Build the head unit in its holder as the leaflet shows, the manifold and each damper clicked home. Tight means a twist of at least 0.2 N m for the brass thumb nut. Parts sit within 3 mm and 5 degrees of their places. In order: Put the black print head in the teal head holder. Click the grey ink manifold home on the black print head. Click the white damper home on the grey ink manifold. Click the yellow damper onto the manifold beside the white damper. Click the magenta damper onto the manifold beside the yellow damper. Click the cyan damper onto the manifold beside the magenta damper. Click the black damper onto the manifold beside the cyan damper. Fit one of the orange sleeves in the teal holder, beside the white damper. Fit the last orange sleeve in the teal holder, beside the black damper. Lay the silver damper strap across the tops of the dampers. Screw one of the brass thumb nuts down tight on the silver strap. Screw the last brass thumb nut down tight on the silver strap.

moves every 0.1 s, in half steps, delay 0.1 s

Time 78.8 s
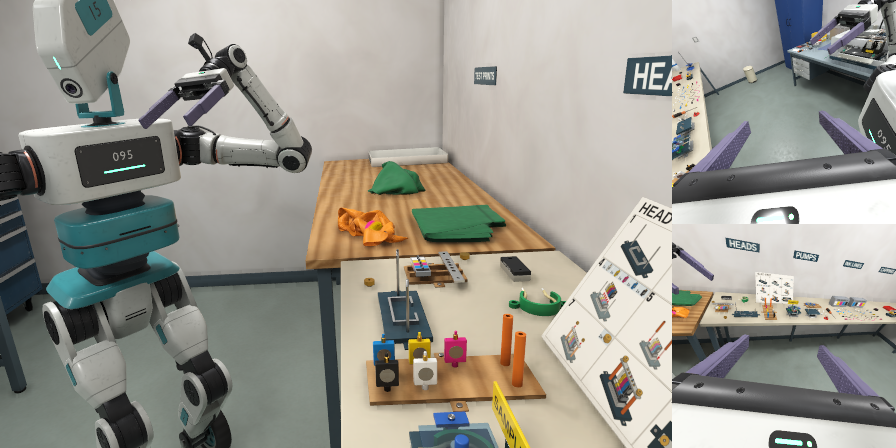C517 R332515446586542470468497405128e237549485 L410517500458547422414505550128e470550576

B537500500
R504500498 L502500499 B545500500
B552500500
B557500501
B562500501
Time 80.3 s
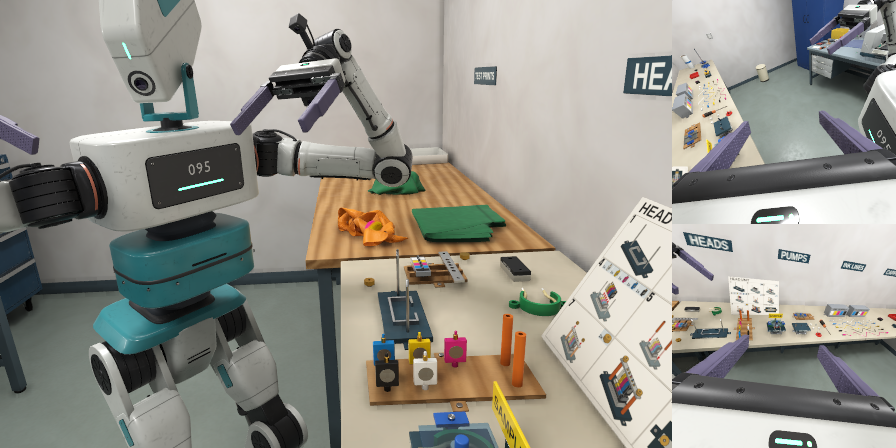C517 R395515387586542471469498405128e298549427 L473518441458547423414504550128e532550519

B506500501
B501500507
B499500520
B500500534
B500500546
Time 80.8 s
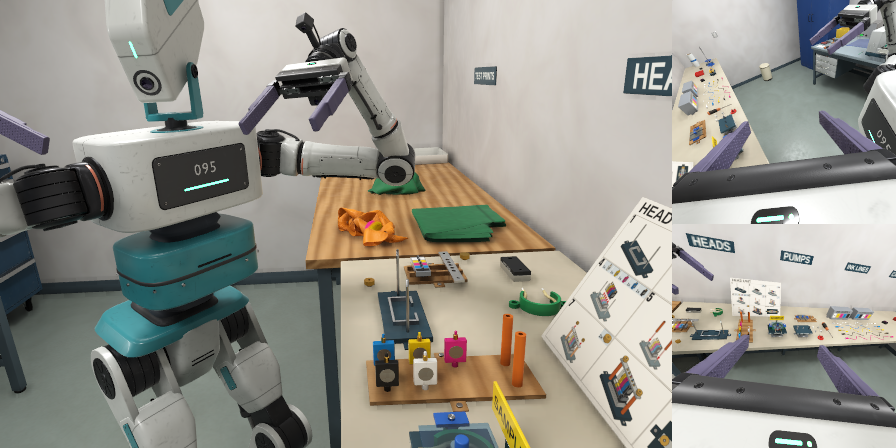C517 R401515385587542474473498404128e303549421 L476518442461547421411505546128e534550519

R503500501 B501500556
L501500502 B501500564
B500500570
B500500572
B500500571
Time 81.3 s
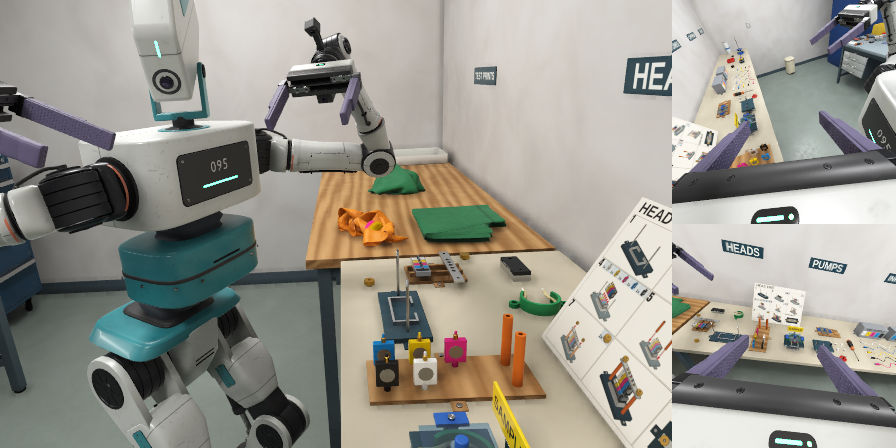C517 R428515387591542496497498400128e322549399 L487518460481547414403504524128e526550547

B500500567
B500500561
B500500553
B500500542
B500500529
